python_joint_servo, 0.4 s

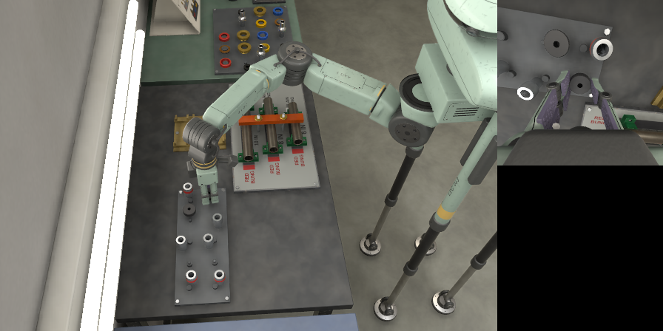R joints 35 99 -88 87 -81 92 -136, 787 82 39, 0 0 -100, 13 -99 0, 35. Torso joints 619. Base. Camera 717 838 1165, -3 -60 -80, -100 6 -1
arm.servo_j([0.619, 1.734, -1.540, 1.512, -1.413, 1.611, -2.375])
arm.gripper.move(0.035)
torso.move(0.619)
base.move(0.000, 0.000, 0.000)

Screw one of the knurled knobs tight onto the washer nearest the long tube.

arm.servo_j([0.825, 1.779, -1.461, 1.678, -1.350, 1.651, -2.366])
arm.gripper.move(0.000)
